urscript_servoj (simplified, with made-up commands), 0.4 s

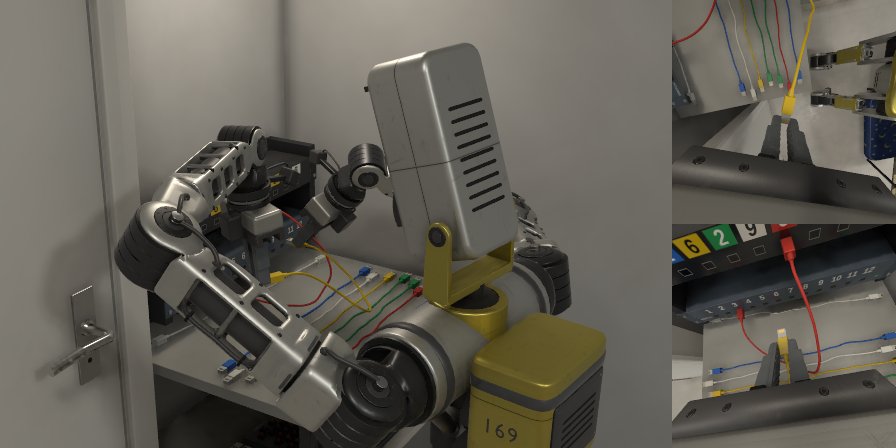R joints 80 55 -57 111 65 -87 43, 530 -240 168, 63 7 -77, 12 -99 0, 13. L joints 126 19 -98 90 128 -90 -38, 394 18 225, -3 -11 -99, -95 31 0, 10. Torso joints 325. Base. Camera -525 983 832, 58 -73 -37, -78 -63 0
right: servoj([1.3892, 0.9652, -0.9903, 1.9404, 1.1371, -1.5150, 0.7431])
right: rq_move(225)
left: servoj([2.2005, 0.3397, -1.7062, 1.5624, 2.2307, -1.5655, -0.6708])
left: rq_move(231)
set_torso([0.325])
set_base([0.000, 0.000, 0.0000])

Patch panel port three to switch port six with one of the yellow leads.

right: servoj([1.2951, 0.8529, -1.0525, 1.7374, 1.0072, -1.3466, 0.6679])
right: rq_move(255)
left: servoj([2.2012, 0.3407, -1.7049, 1.5632, 2.2316, -1.5667, -0.6709])
left: rq_move(254)
